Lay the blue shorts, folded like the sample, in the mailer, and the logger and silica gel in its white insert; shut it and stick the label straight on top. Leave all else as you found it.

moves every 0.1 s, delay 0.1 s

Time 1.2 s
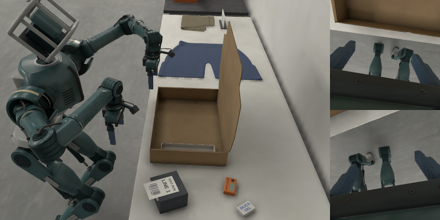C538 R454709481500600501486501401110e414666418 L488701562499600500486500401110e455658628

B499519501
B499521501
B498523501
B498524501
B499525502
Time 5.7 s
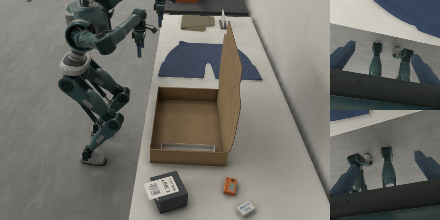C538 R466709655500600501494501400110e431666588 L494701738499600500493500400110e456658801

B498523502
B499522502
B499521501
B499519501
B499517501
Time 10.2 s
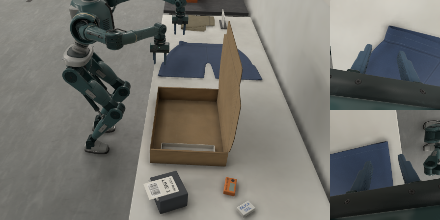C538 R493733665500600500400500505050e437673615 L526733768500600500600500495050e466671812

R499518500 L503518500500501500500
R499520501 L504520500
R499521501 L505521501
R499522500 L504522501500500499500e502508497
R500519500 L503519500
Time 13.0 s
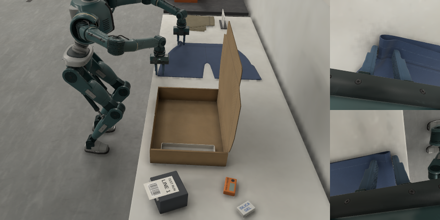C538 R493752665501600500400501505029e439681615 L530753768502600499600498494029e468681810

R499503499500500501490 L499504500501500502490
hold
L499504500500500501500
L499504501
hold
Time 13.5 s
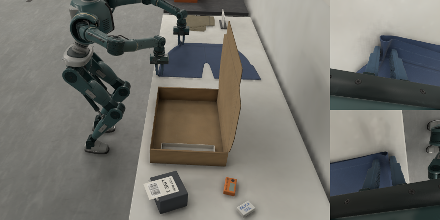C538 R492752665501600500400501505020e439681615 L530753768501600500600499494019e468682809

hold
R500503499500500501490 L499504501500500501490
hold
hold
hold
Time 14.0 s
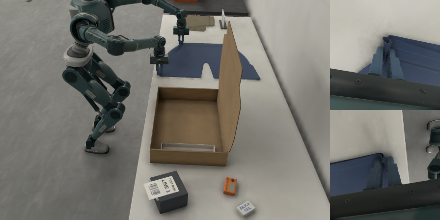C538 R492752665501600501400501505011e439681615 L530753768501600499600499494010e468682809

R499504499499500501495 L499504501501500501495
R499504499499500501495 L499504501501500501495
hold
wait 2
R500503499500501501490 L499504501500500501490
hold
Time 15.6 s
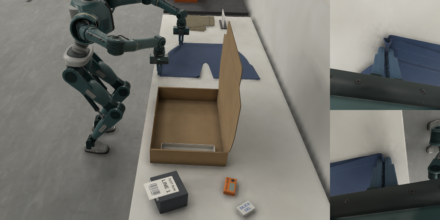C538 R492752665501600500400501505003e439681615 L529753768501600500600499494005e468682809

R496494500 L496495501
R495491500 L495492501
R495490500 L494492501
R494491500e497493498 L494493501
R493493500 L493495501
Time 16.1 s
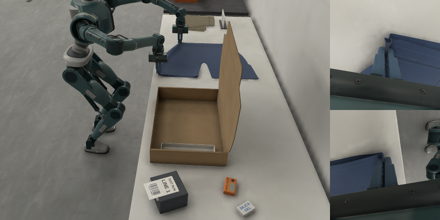C538 R490749665501600500400501505002e437680614 L527750768500600500600500494005e467680812

R491495500 L492497501
R490496500 L490498501
R489495500 L488498501
R487495500 L487498501e495491509
R486496501 L486498501e494491510
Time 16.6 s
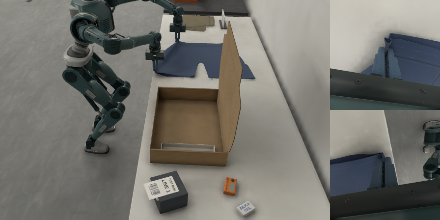C538 R485745665501600500400501505002e434678612 L522748769501600500600499494005e465678816

R484496501 L484498501e494497512
R483496501 L483498502e494497512
R483496500 L482498501
R482496500 L482498501
R481496501 L481499501
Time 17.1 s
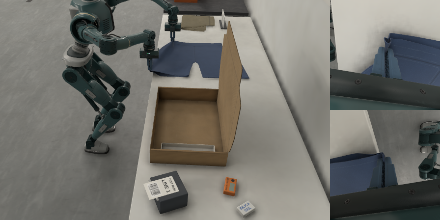C538 R477743666501600500400501505002e430677608 L513747769500600500600500494005e462674822

R481497501 L481499502
R481497501 L481499502
R481497501 L480499501
R481497501 L480499501
R481497501 L481499501
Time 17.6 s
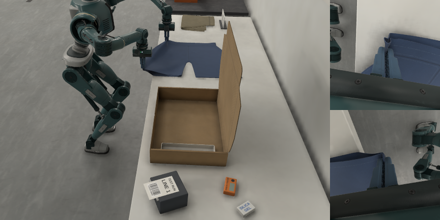C538 R466741666501600500400501505002e424677605 L502746770500600500600500494005e458673828

R482497500 L482499501e494494507
R483498500 L482499502
R483498501 L482499502
R484498501 L483500501500500500500
R485499500 L485500501
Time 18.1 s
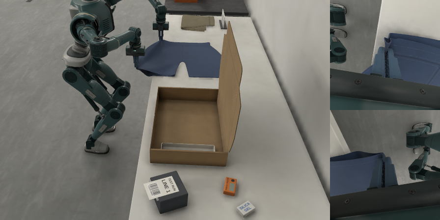C538 R456740667501600500400501505002e419678602 L492746770500600500600500494005e455671833

R486500500e492497496 L486500501
R488499501 L488500501
R490499501 L490500501
R494500500 L494500500
hold
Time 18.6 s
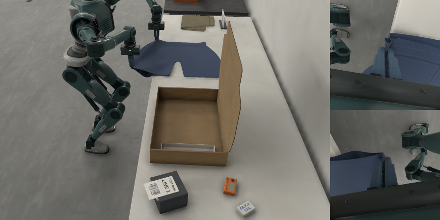C538 R449739667501600500400501505002e415677601 L485746771500600499600499494005e452671836

hold
hold
hold
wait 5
R503495500 L501498501
R507489500 L503495500
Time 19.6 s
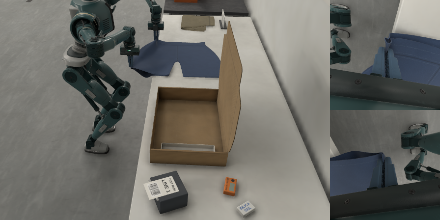C538 R449739667500600500400500505002e415677601 L485746771500600500600500494005e452671836

R510484500 L505493500
R513482499 L506493500
R516480499 L507492500
R518478499 L509491499
R519478499 L509490499
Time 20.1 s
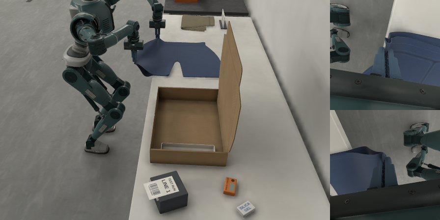C538 R456730667500600500400500505002e417674602 L488742771500600499600500494005e452670836

R520477499 L509490500
R521478499 L511491500
R522479499500500500500 L511491500
R522481499e510489508 L511491500
R521483499 L511491499
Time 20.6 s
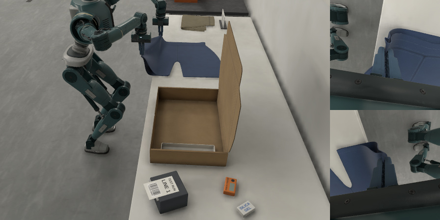C538 R467718666500600500400500505002e423670606 L493737770500600500600500494005e454668834

R522485499 L511492499
R524487499 L512493500
R526488499500501500500 L514493500
R528488499 L515492499
R530488498 L516492499e505494490
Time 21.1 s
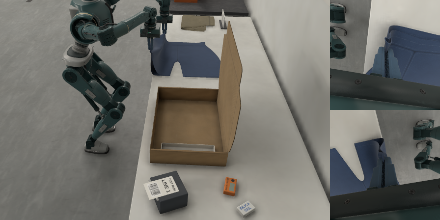C538 R481710666500600500400500506002e430666611 L501732770500600500600500494005e455667831

R531488498 L516493499
R532488499 L516493499
R532489499e516491518 L516493500
R530490499 L516494500
R529490498 L515494499
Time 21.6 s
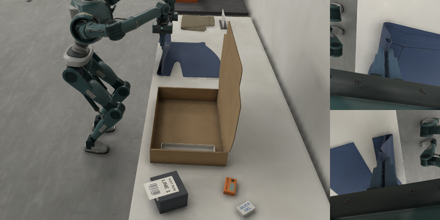C538 R498703665500600501400500506002e439662620 L509728770500600500600500494005e458666826

R527492498 L514495499
R524494499 L513495499
R520495499 L511496500
R515496499 L509497500
R508498500 L505498500
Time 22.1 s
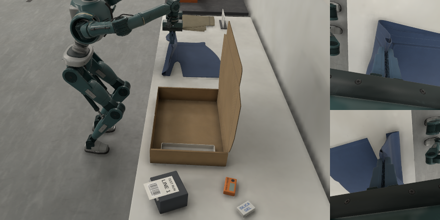C538 R511700664500600501400500506002e446660629 L517726769500600500600500494005e461666821

R503500500
hold
L500500500
hold
hold
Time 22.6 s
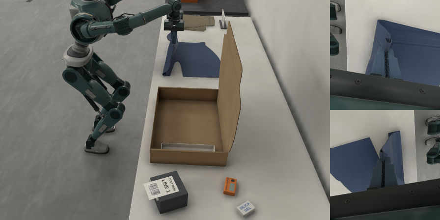C538 R513699664500600501400500506002e448660631 L517726769501600500600499494005e461666820

R499499500 L499500500 B501500500
R497499500 L497500500 B502500500
R496500500 L496500501 B503500500
R495500500 L496500501 B504500500
R495500500 L495499500 B506500500
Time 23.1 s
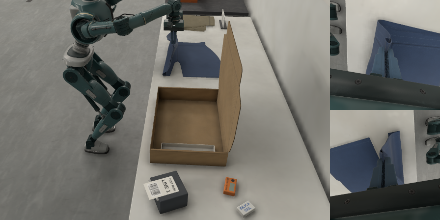C538 R512699664500600501400500506002e448660630 L517726769501600500600499494005e462666821

R494500501 L493499500 B507500500
R492500501 L492500500 B508500500
R490499500 L491500501 B509500500
R490499500 L490500501 B510500500
R490500501 L489500501 B510500500
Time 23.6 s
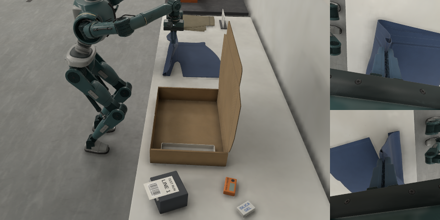C538 R512699664500600501400500506002e450660627 L517725769501600500600499494005e464665823

R489500501 L488500501 B511500500
R487500501 L487500501 B512500500
R486500500 L487500500 B513500500
R486500501 L486500501e494494506 B514500500
R485499501 L485500501e494496507 B515500500
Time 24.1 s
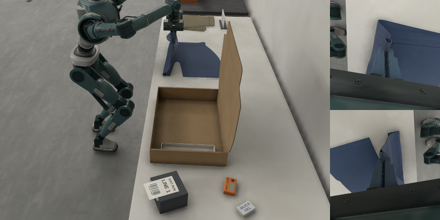C538 R512699664500600500400500506002e452661622 L517726769501600500600499494005e468665827

R485500501 L484500501e494498508 B515500500
R484500501 L484500501 B516500500
R483500501 L483500501 B516500501
R484499500 L484500501 B516500501
R484499501 L483500501 B516500500
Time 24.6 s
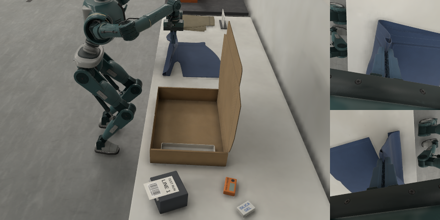C538 R512699665500600500400500505002e456661617 L516726769501600500600499494005e473663831

R483500501 L483500501 B517500500
R483500501e490498493 L483500501 B517500500
R483500501e490496494 L483500501 B517500500
R483500501e491500493 L482500501 B517500500
R483500501e492502493 L483500501 B516500500
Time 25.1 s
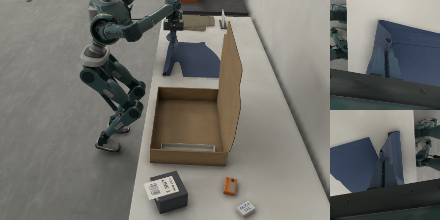C538 R512699665500600500400500505002e461660613 L516726769501600500600499494005e479663835

R483500501e492501494 L484500501 B516500500
R483499501 L484500501 B516500500
R484499501 L484500501 B516500500
R485500501 L484500501 B515500500
R485500501 L485500501 B515500500
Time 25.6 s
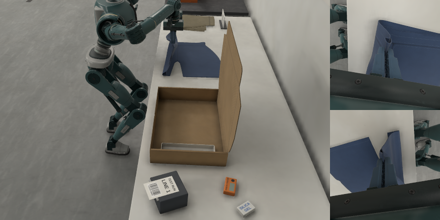C538 R512699665500600500400500505002e465661609 L516726769500600500600500494005e484663838

R486499500 L486500501 B514500500
R487499500 L487500501 B513500500
R487500501 L487499501 B512500500
R487500501 L487500501e495496503 B512500500
R489500500 L489500501 B511500500
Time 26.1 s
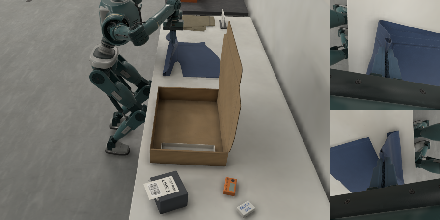C538 R511699665500600500400500505002e469662606 L516725769501600500600499494005e489664840

R490500500 L490500500 B510500500
R491499501 L490500500 B509500500
R492499501 L492500500 B508500500
R493500500 L493500501 B507500500
R494500500 L494500501 B506500500
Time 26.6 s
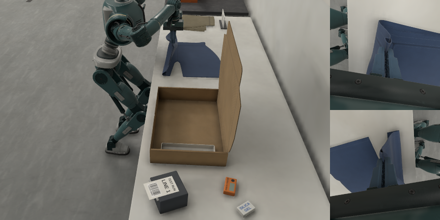C538 R511699665500600500400500505002e472662604 L516726769500600500600500494005e493663841

R495500500 L495500500 B505500501
R496500500 L497500500 B503500501
L498500500 B502500500
R499499500
hold
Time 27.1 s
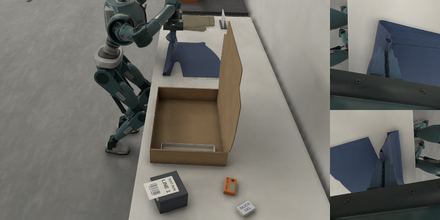C538 R511699665500600500400500505002e473663603 L515726769500600500600500494005e494663841

hold
hold
hold
hold
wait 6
R507502500 L504501500
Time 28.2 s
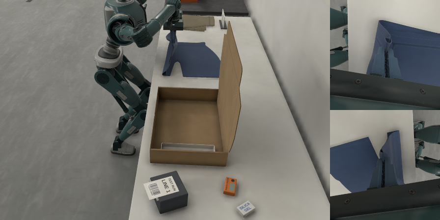C538 R511699665500600500400500505002e473663603 L516726769500600500600500494005e494663841

R515505500 L509502500
R521507499 L513503500
R525508499 L514504500
R528510499 L516504500
R531511499 L518504499
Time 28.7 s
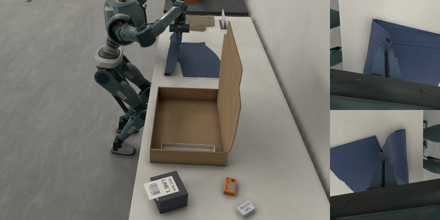C538 R522702664500600500400500505002e478663605 L521727769500600500600500494005e496664840

R532512499 L520505499
R533513499e516501511 L521506500
R534513499e517500513 L520506500
R534513499 L520506500
R533514499 L520505499
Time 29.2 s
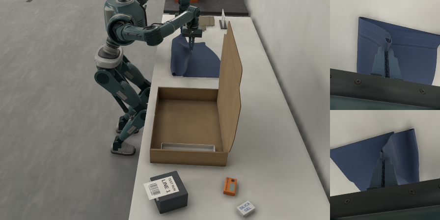C538 R540709664499600500400499505002e487665611 L532730769500600500600500494005e500665837

R532515499 L519506499
R530514500499500499500 L518506500
R527514499 L517506500500499500500
R524514499 L516506500e507499491
R523514499500500499500 L515506499
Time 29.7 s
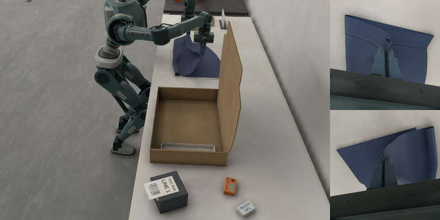C538 R556717664500600500400500506002e496668619 L543734769500600500600500495005e504667833

R523516499500500498500 L515506500
R524517500 L515508500
R524519499 L515508499
R523519499499500498500 L515508500
R522519499 L514508500
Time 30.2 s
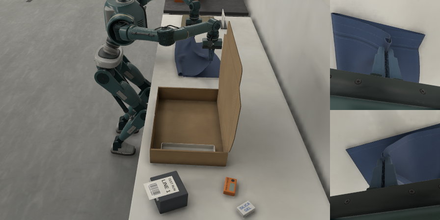C538 R570727663501600500400501506002e503672626 L551738768500600500600500495005e508668829

R522519500 L513509500
R521519500500500498500 L514509500
R520519500 L514508500
R518518499 L512507500
R517516499500500498500 L511507500
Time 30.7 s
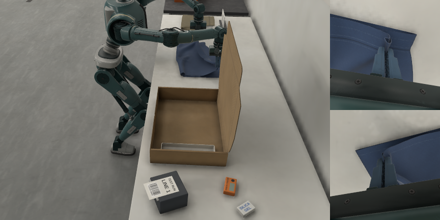C538 R581737663504600500400504506002e509678635 L558743768500600500600500495005e511672825

R515515499 L510507500
R513513500 L508506500
R510511500499499498500 L507505500
R508509500 L505504500
R504506499500500499500
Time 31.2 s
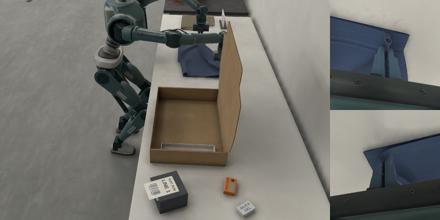C538 R588745663507600499400507505002e513683643 L563746768500600500600500495005e513674822

L501501500
R500499500
hold
hold
hold
R501500500500500501500 L500500500501500506500
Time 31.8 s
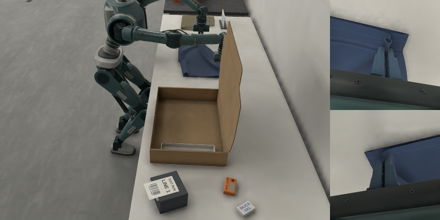C538 R589746663507600500400507505002e513684644 L564747768500600500600500495005e514674822

R501501500500500503500 L500501500501500512500
R501502500500500504500 L501502500501500514500
R501501500500500504500 L501502500501500515500
R502500500500500504500 L502500500501500515500
R502500500500500504500 L502501500501500514500
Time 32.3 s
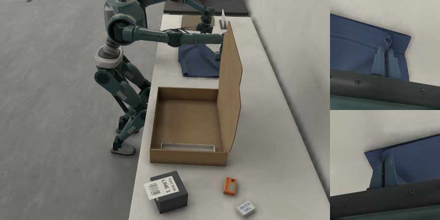C538 R590746663501600500400501505002e515685650 L564747768477597501597523495005e518677814

R501500500499500504500 L501500500501500514500
R499500500500500504510e505506538 L500500500500501513510
R499500500e502504526 L501500500500500508508
R501500500500500500517e500501506 L502499500500500503513
R502499499499500499500e500498494 L503498500
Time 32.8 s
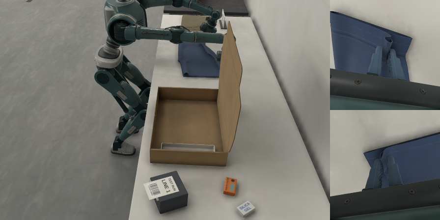C538 R590746663495600501400495505017e518688665 L565747768458591502590542495013e522683801

R502498500499500498518e499498490 L503498500500500499518
R502497500e499497488 L502498500
R502497500500500498518e500496489 L502498500501500500515
R502497499 L502497499
R501496500500500499517 L501497499500500500515
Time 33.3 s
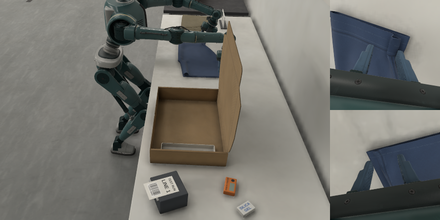C538 R591745663498600500400498505052e517687660 L566746768458591502591542495048e523683799

R501496500500500499500 L501496501
R501494500500500498505 L501495501500500499506
R500492501 L501493500500500497500
R498490501500500499500 L501489499500500494500
R497486503500500499500 L500484499499500492500
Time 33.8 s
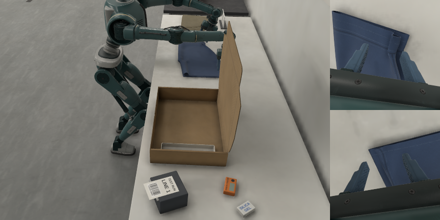C538 R591742663500600500400501505066e517684656 L567743768461592502592539495063e522681800

R496481504500500498500 L500481498499500492504e494480515
R494478505500500498503 L500477498500500492500e493480513
R493478505e495483487 L499476498500500492500e493483513
R494478505501500499500 L499476499499500493500e493485513
R494478505 L499477499499500493504e493485511
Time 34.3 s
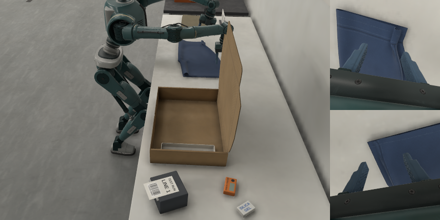C538 R588731666503600499400503505069e514678648 L566731767475597502597525495067e519671808

R495482505500500499500 L500480498500500492500
R496486504 L500484499500500493500
R498492502500500499500 L500491500499500496500
hold
R500500500
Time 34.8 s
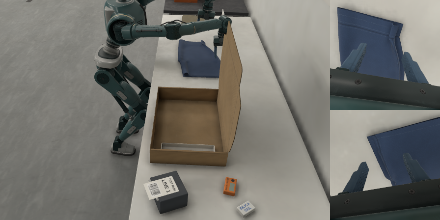C538 R586723667506600500400506505069e512672644 L566723766486599500599514495071e516665814

hold
L500500499501501500500
R499500502500494501500 L498498500503504499500
R498499503500488501503 L497495500506507498500
R497498504500485501500 L495493500507508497500
R497498504499485501503 L494492500507509497503
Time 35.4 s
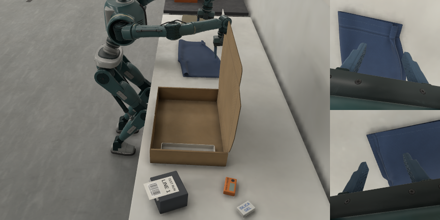C538 R586723668505600500400505496070e512672644 L566722766488599506599513490071e516664813

R496498505499485501500 L493491500507509498500
R496498506500485501500 L492489499507509498500
R495498506500486501500 L491488498507509498500
R495497506500486501500 L491487498506509498500
R495497506500485500503 L490487498506509497500
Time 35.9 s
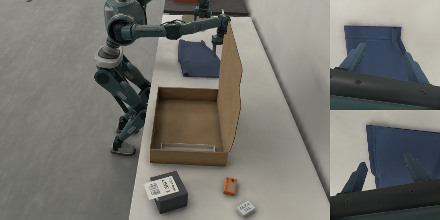C538 R583722671503600500405503468073e512672644 L562716766495598520596510474074e515659811

R494497507500485501500 L490486498507509497503e495485497
R494497507499486501500 L490486498507508498500
R495497507499486501500 L490486498507508498500
R495498507500485501500 L491487498507509498500
R495498507500485501500 L491487497507509498500
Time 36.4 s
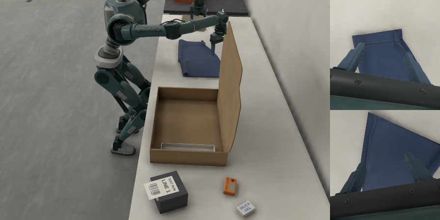C538 R580720675502600500418502443076e512671643 L556709765504594532591510460077e512652810

R495497506500486501503 L491488497506509497500
R495497506500486501500 L492488498506509497503
R496498505499485501500 L494489499507509498500e493484494
R497498504499485501500 L495490498507509498500e491480491
R497498504500486501500 L495492498507508498500e493485493
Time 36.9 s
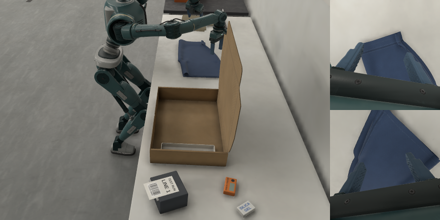C538 R578719678501600500437500422079e512670643 L552702764516589542583511445080e510646807

R497499503500487500500 L496494500506508498500e496492496
R499500502500491500500 L499497500504505499500
hold
hold
hold
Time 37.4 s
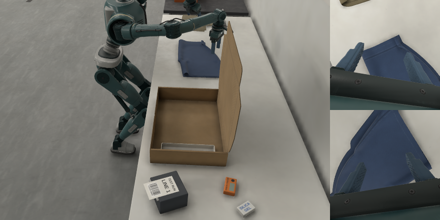C538 R577718679500600500454500411079e512670643 L550699763523585548577514438080e508641805

hold
B500496506
B499490516
B499483528
B499477537
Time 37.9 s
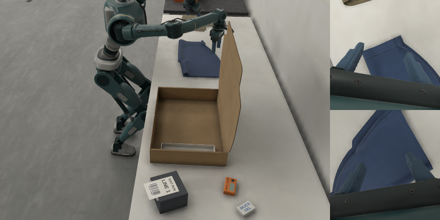C538 R578718681500600500456500410079e513670643 L549700764521585549579514440080e506641805

B499472545
B499469551
B499467554
B499467554
B499469551
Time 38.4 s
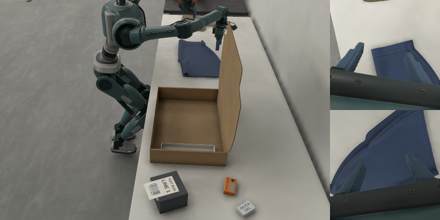C538 R583718693500600500473500404079e526670644 L539700769512585552589514456080e490641801

B499472547
B499476540
B499481531
B499488521
B499495510
